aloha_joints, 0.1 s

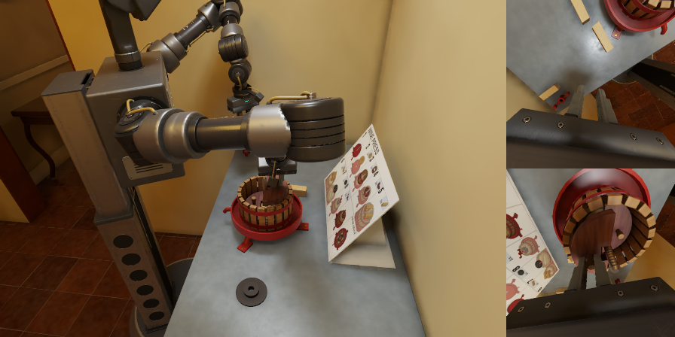R joints 106 41 -117 136 -50 -8 -77, 400 -171 198, 9 35 -93, -97 24 0, 15. L joints 121 17 -115 134 -59 11 -49, 379 131 258, 0 0 -100, -96 -29 0, 23. Torso joints 748. Base. Camera 164 -901 783, 18 80 -57, 96 -26 -7
[2.110, 0.292, -2.000, 2.334, -1.034, 0.199, -0.859, 0.21, 1.857, 0.719, -2.043, 2.374, -0.866, -0.142, -1.335, 0.13, 0.748, 0.000, 0.000, 0.000]

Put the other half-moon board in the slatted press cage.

[2.109, 0.291, -2.000, 2.334, -1.034, 0.197, -0.858, 0.21, 1.779, 0.713, -2.069, 2.343, -0.835, -0.210, -1.394, 0.00, 0.749, 0.000, 0.000, 0.000]
